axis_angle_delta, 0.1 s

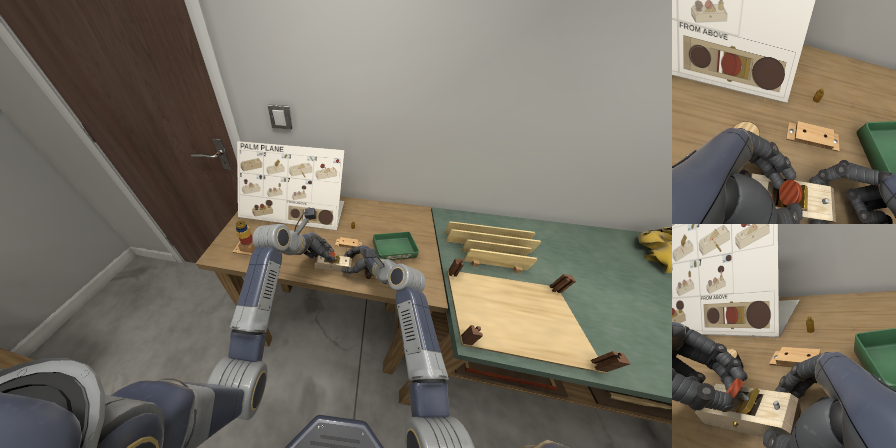R 565 21 22, 7 72 -69, 100 -8 1, 32, tips 16 25 124, 24 72 125, 6 73 125, -10 43 56, -22 41 51. L 570 77 59, -3 -71 -70, -90 -29 33, 22, tips 15 -28 124, 24 -65 126, 6 -65 125, -10 -40 64, -21 -39 58. Base. Head 6 43. Camera 116 9 625, 73 8 -68, 11 -99 0

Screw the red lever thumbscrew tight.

right position: -0.1 0.0 -0.2; rotation: -0.35 0.88 0.31 0.3; gripper: 1.7; thumb: 0.2 3.2 -1.2; index: -0.3 -1.8 -0.5; middle: -0.1 -1.4 -0.4; ring: 0.0 0.0 0.0; little: 0.1 0.0 0.1
left position: 0.0 0.0 -0.1; rotation: -0.04 -0.68 -0.73 8.9; gripper: 0.5; thumb: 0.2 -1.3 -0.4; index: -0.1 0.5 -0.2; middle: 0.0 0.4 -0.2; ring: 0.0 0.0 -0.3; little: 0.1 0.0 -0.3
base: 0.0 0.0 0.0
head: -0.1 0.0
